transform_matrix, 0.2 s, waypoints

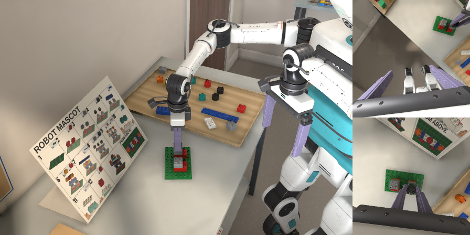R 552 -243 66, -1 0 -100, -41 -91 0, 30. L 368 60 277, 0 0 -100, 0 -100 0, 128. Base. Camera 977 673 1001, -32 -71 -63, -91 42 0
right matrix: 0.911 -0.413 -0.007 0.552 -0.413 -0.911 0.001 -0.243 -0.006 0.002 -1.000 0.066; gripper: 0.030
left matrix: 1.000 0.002 0.000 0.368 0.002 -1.000 -0.001 0.060 0.000 0.001 -1.000 0.277; gripper: 0.128
base: 0.000 0.000 0.000

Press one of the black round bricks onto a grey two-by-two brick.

right matrix: 0.911 -0.413 -0.006 0.552 -0.413 -0.911 0.000 -0.243 -0.006 0.002 -1.000 0.061; gripper: 0.000
